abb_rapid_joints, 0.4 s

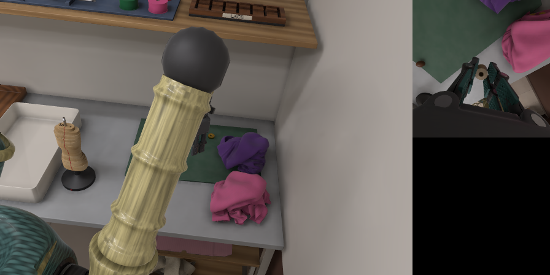R joints 154 13 1 110 -18 -44 56, 685 -308 200, 0 -1 -100, -75 -66 0, 22. Torso joints 562. Base. Camera -204 -415 1058, 74 6 -67, 15 -99 8
MoveAbsJ [154.1,13.3,0.6,110.4,-18.2,-44.5,56.4], vmax, fine, tool0;
g_MoveTo 21.8;
Set_torso [561.8];
Set_base [0.0,0.0,0.0];

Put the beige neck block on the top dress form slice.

MoveAbsJ [156.8,17.6,16.4,113.0,-28.6,-51.9,29.4], vmax, fine, tool0;
g_MoveTo 15.9;
